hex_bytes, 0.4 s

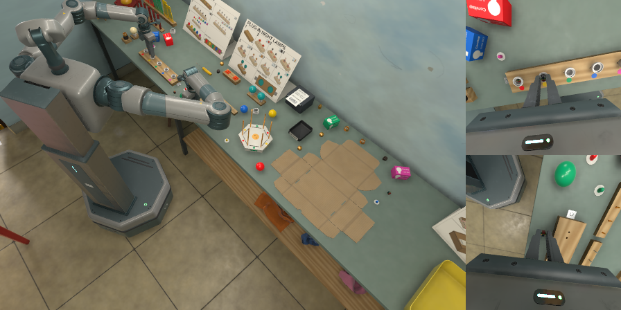R -194 1327 1105, 0 100 0, 68 0 73, 15. L -498 1303 1536, 0 100 0, 63 0 -77, 15. Base. Camera 1364, 1 85 52, 100 -1 0

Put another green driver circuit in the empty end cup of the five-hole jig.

7FD7FD6E8800800800FFF7FD803801800800800FFF800800800
